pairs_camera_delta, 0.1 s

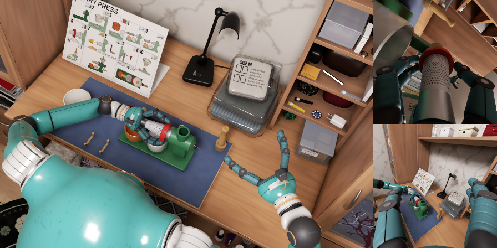R 173 64 1080, -38 -76 53, 92 -39 10, 126, tips 0 -75 146, 12 74 147, -12 74 147. L -82 27 1534, 89 41 -17, 30 -84 -44, 68, tips 0 46 146, 12 -39 146, -12 -39 146. Base. Camera 1442, 8 -54 -84

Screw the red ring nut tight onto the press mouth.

R: position x=+0 y=+0 z=+0 | L: position x=+1 y=+0 z=+1 rotation rx=+17.9 ry=+8.1 rz=-3.4 grip=-15 thumb thumb_x=+0 thumb_y=-8 thumb_z=+0 index index_x=+0 index_y=+4 index_z=+0 middle middle_x=+0 middle_y=+4 middle_z=+0 | base forward=+0 left=+0 turn_left=+0.0
